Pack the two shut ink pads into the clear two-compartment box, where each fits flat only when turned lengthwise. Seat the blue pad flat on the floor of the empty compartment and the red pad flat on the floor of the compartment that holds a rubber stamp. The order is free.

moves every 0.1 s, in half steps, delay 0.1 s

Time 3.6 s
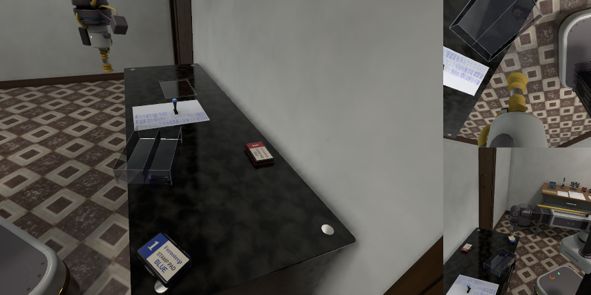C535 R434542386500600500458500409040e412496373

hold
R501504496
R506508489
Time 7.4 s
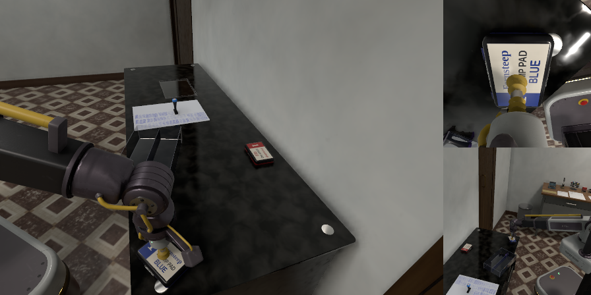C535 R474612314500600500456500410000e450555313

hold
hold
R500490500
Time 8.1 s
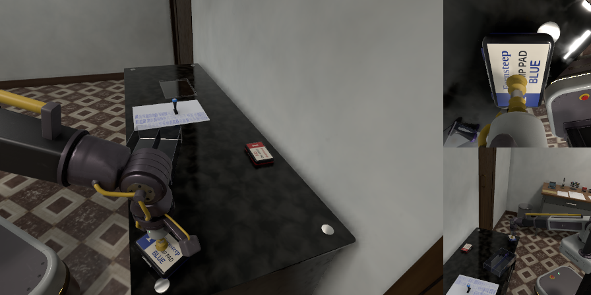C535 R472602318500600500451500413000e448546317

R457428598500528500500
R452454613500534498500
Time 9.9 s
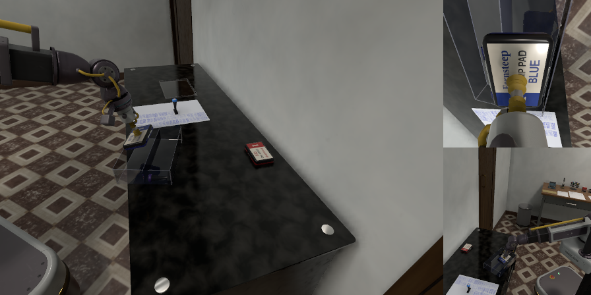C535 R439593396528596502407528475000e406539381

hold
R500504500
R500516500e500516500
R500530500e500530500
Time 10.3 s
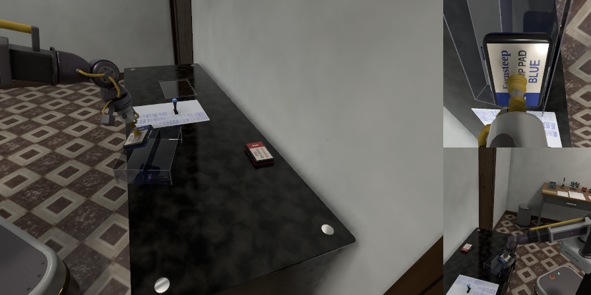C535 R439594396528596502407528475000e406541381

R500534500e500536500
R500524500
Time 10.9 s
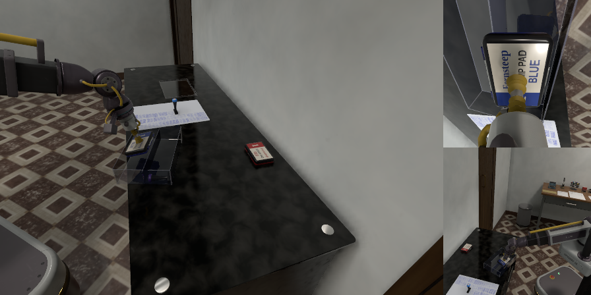C535 R439599396528596502407528475000e406546381

hold
R497500496
R493502495
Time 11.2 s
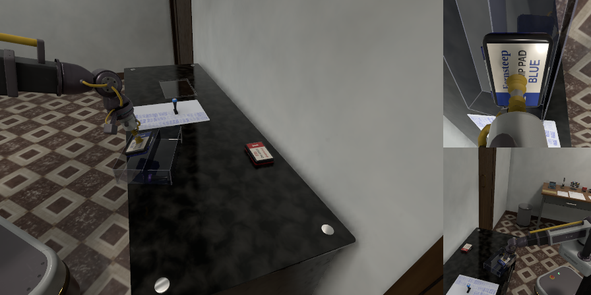C535 R439600396528596502407528475000e406546381

R493506495
R494512499
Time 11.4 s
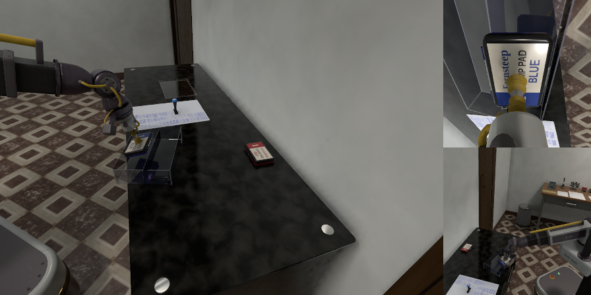C535 R438600396528596502407528475000e405546380

R496518499
R496522501
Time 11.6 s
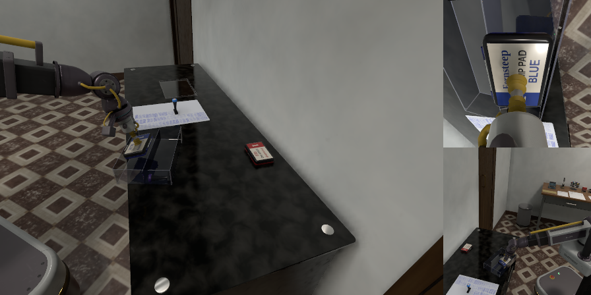C535 R438602396528596502407528475000e405547380

R498524500500500502500
R500524500501500504500
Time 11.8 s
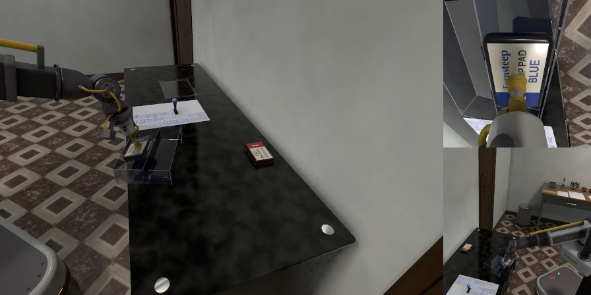C535 R437604396528596502407527475000e405549380

R502522500500500510500
R502520500499500518500
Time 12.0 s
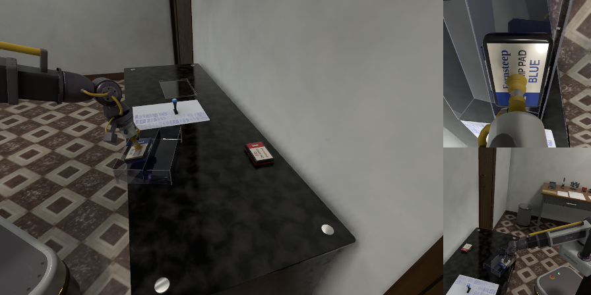C535 R437607396525597502406525475000e407551381

R504518499501500524500
R504516499499500529500
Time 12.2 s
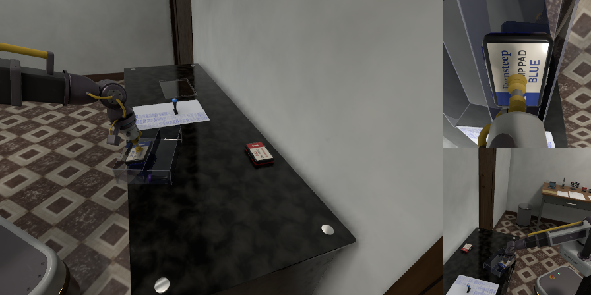C535 R438608396517598502405517475000e410552381

R502514502499500527500
R500512502500500522500
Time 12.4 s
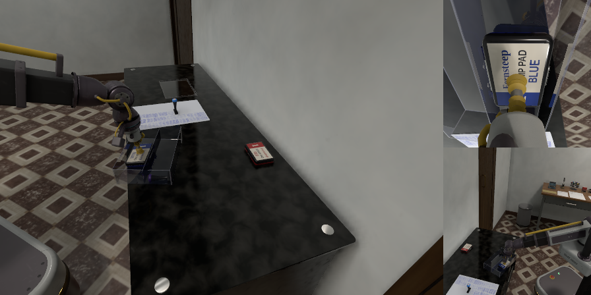C535 R438610396508600502404508475000e415553381

R500508500501500514500
R500506498500500508500
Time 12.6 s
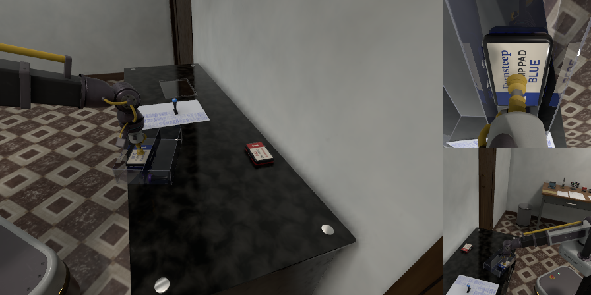C535 R438611396502600502403502475000e418554381

hold
R500504500
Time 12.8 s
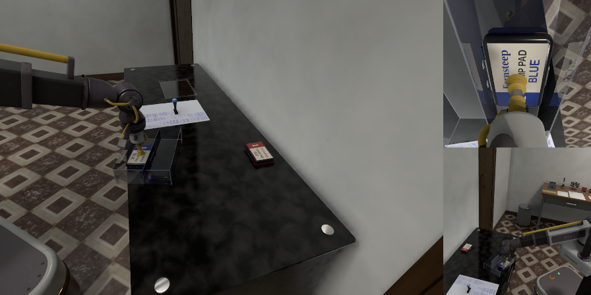C535 R438611396500600502403501475000e418554382

R500504500
hold
hold
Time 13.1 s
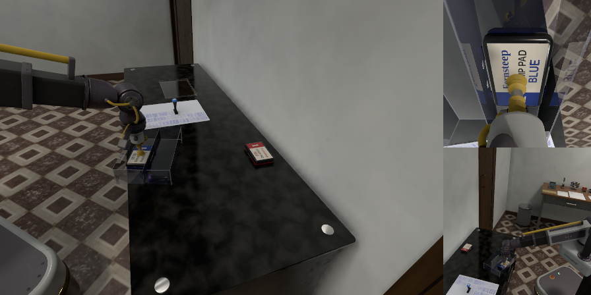C535 R438611396500600502403501475000e418554382

R500502500498500500530
R500502500496500501500
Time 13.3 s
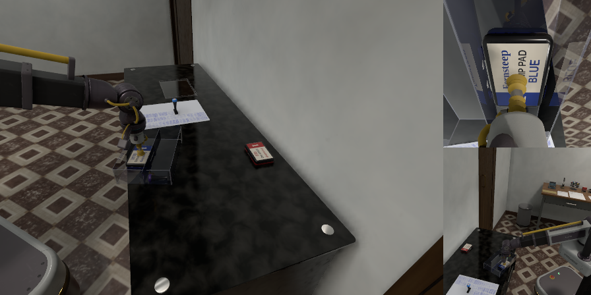C535 R438611396500600502403501475000e418555382

R500502500496500501500
hold
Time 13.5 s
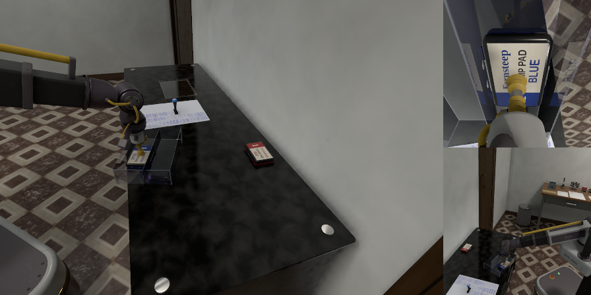C535 R438611396500600500403500475040e419555382

hold
hold
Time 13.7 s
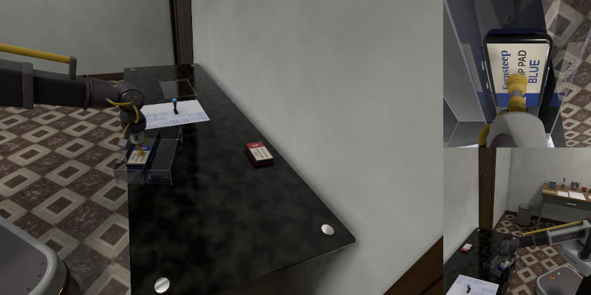C535 R438611396500600500403500475040e419555382

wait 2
R500490500
R502474500
R511446502
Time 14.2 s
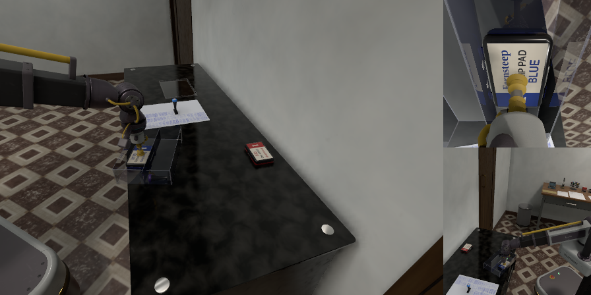C535 R438610396500600500403500475040e419553382

R523426504500498500500
R550426505500496500500
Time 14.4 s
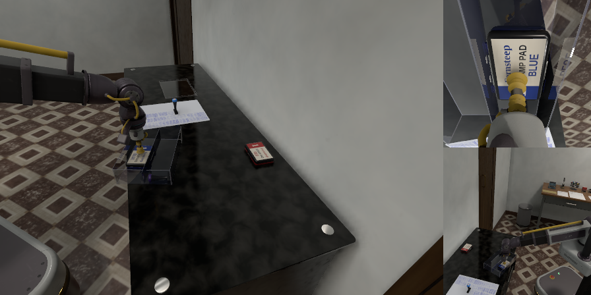C535 R439604396500600500403500475040e420547383

R577444508500494500500
R606468512500492500500
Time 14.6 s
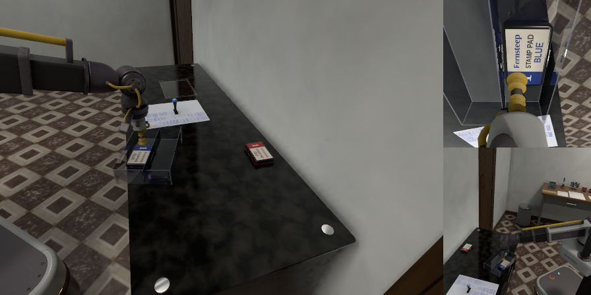C535 R445597396500600500404500473040e427542384

R621488514500490500500
R629498514500488500500
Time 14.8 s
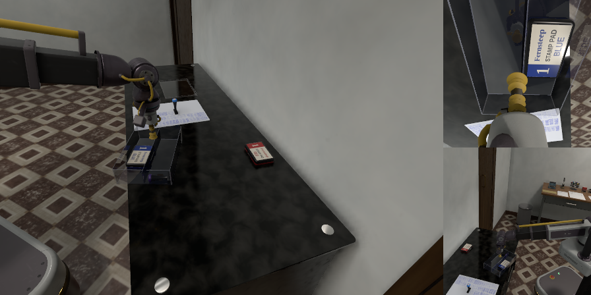C535 R456594398500600500405500470040e438541385

R633502513500488500500
R633500515500490500500
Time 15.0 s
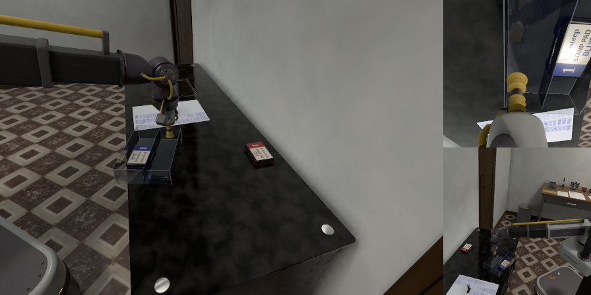C535 R469594399500600500406500466040e451541387

R631500514500490500500
R629500514500488500500
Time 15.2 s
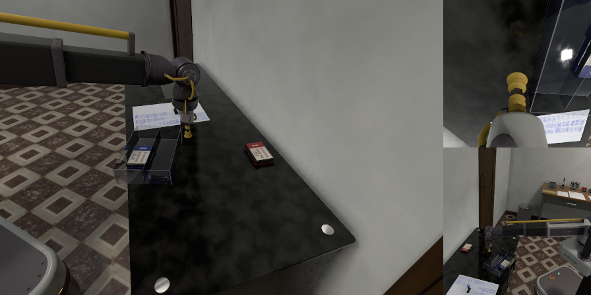C535 R482594400499600500407499463040e464541389

R631500514500488498500
R631500516500490498500
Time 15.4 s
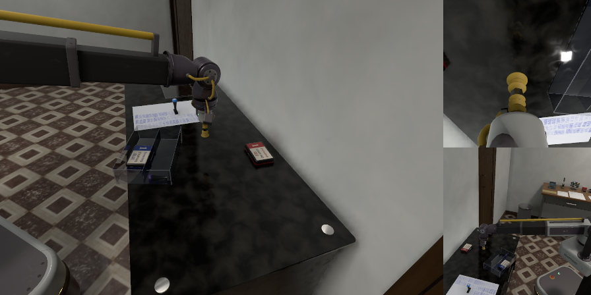C535 R495595402499600500409499459040e477542391

R631500514500490500500
R629506512500490500500
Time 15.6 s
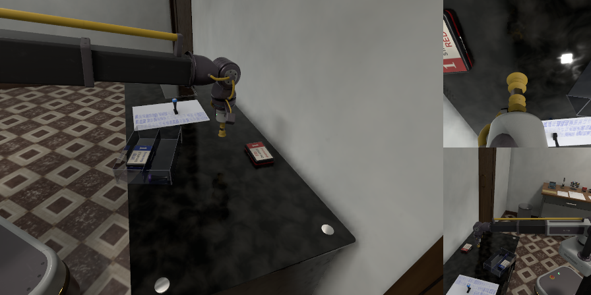C535 R508594403500600500410500456040e490542393

R617514514500490500500
R594532511500492500500
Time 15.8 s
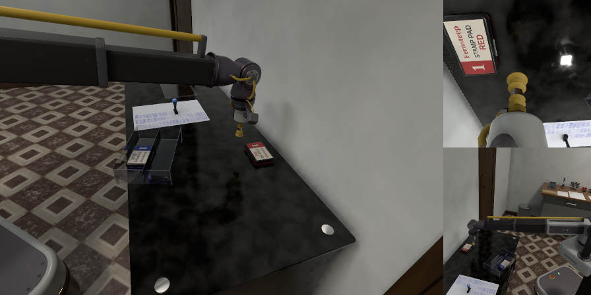C535 R521595404500600500412500453040e502543395

R569548507500494500500
R537546503
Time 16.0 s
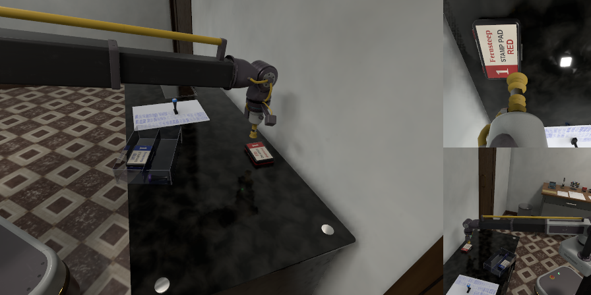C535 R530599405499600500413499450040e509548396

R515532501
R502516500
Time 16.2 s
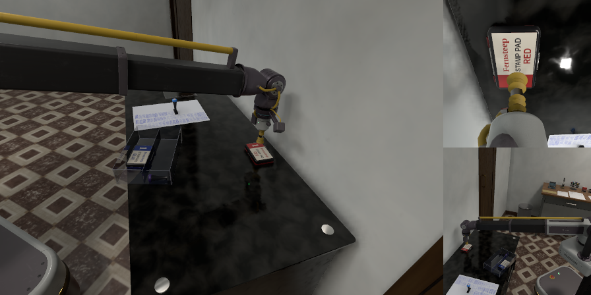C535 R534603405499600500414499450040e511551396

hold
hold
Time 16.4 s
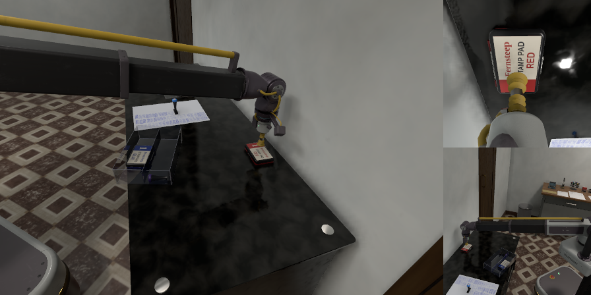C535 R534605405499600500414499450040e511552396

hold
R500504502
R500510502
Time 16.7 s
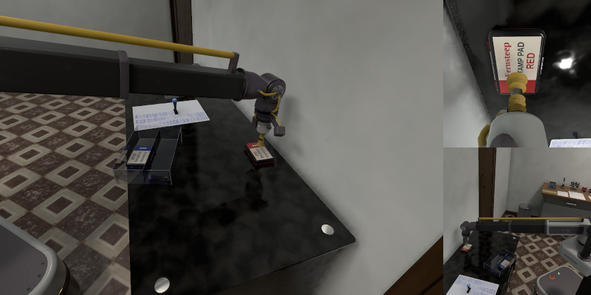C535 R534605405500600500414499450040e511552396

R498520502
R498526502
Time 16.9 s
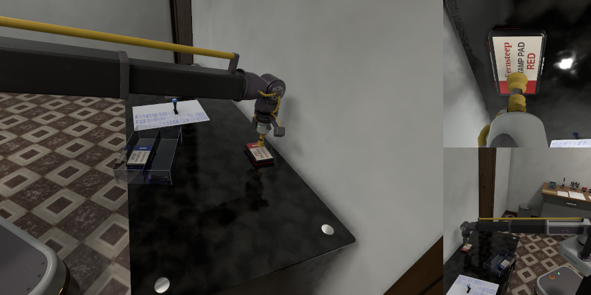C535 R534606406500600500414499450040e511553396

R498528502
R500526500500498498460
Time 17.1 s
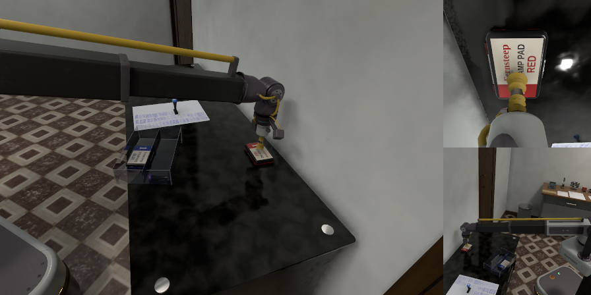C535 R533609406499600500414499450040e511556396

R500518500
R500508500500500500500
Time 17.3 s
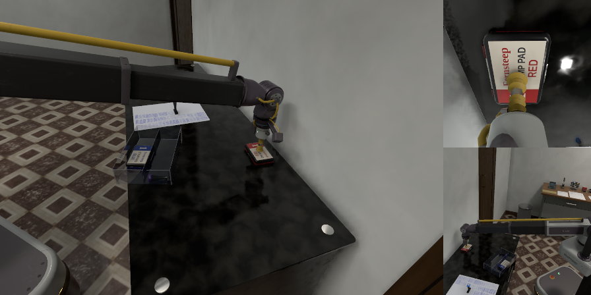C535 R533611406500600500414500449040e511558396

R500502500
hold
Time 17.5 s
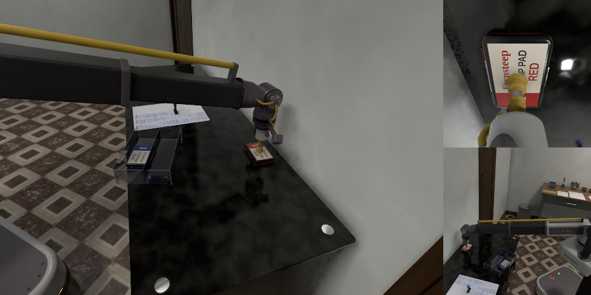C535 R533612406500600500414500449000e511558396

hold
hold
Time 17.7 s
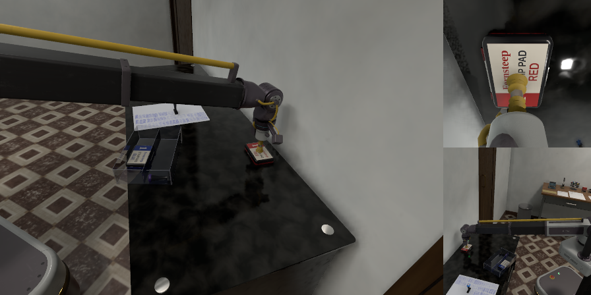C535 R533612406500600500414500449000e511558396

hold
R498490498
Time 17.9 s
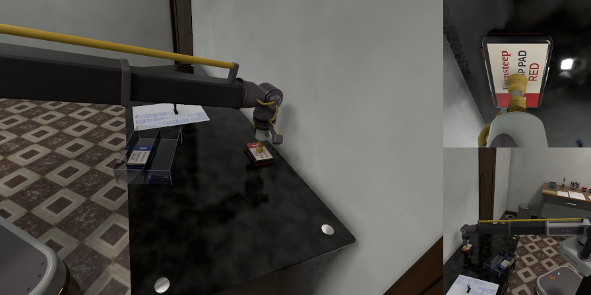C535 R533612406500600500414500449000e511558396

R492472500
R475442499500502500500
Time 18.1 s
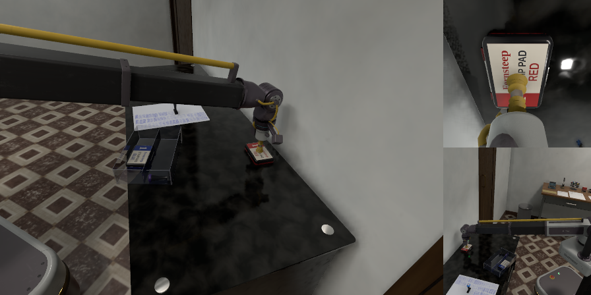C535 R533611406500600500414500449000e510556396

R453422497500504500500
R419416491500508502500
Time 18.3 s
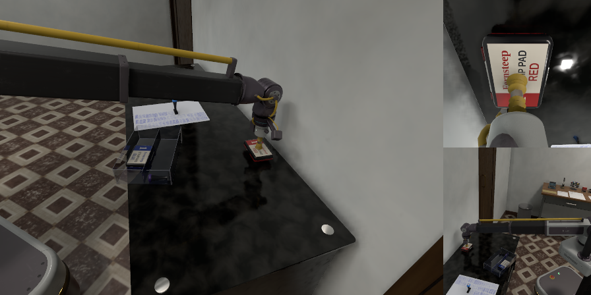C535 R530605406500600500413500450000e506549396

R394428488501512504500
R377454487500514508500
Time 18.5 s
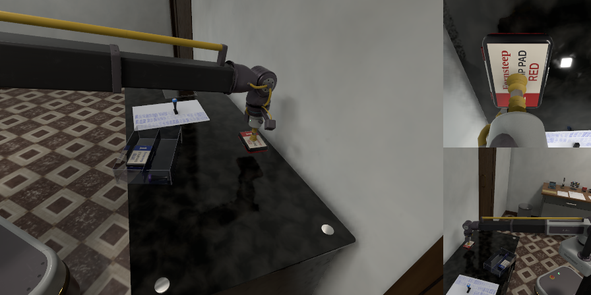C535 R522596405499600500412499453000e497542394

R369478488498514511500
R368496489499512515500
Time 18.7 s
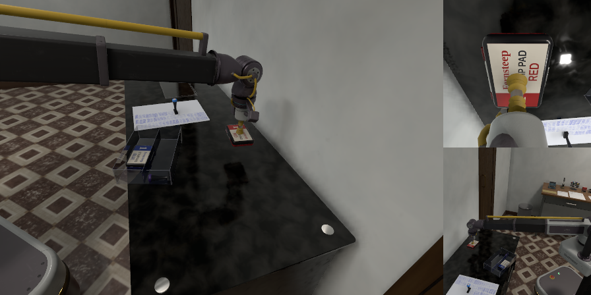C535 R509592404496600500410497457000e486540393

R367500487499512516500
R367500485497514519500
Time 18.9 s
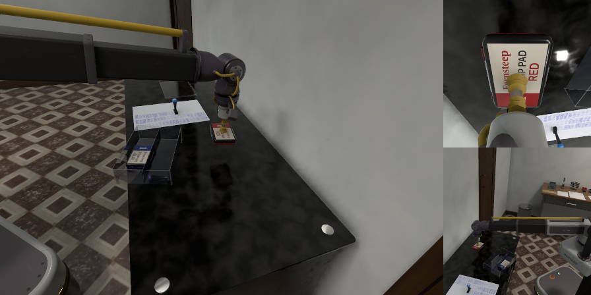C535 R496592403492600500408492461000e475540391

R369498486497514519500
R372498490497514519500
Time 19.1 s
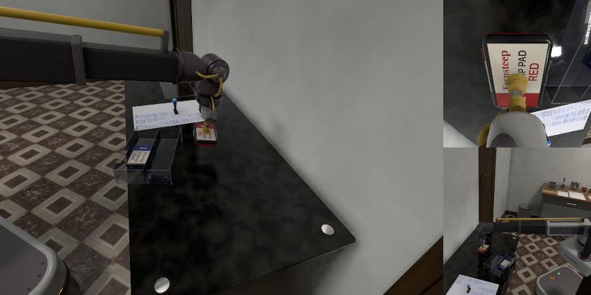C535 R482592401485599499407486466000e465540390

R382500490497512519500
R406500489497510515500
